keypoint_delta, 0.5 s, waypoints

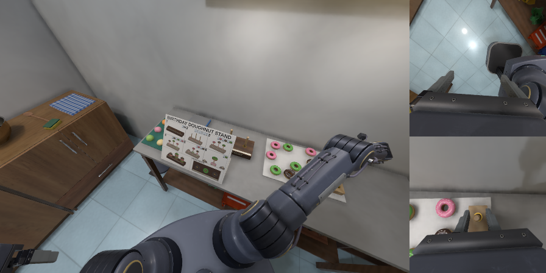R 746 660 430, 15 87 48, 95 0 -30, 36. L -432 444 -20, 0 100 0, 96 0 26, 110. Base. Camera 1531, 0 75 66, 100 0 0

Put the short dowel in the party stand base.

R499502500535499488467499510 L500500500 B500500500
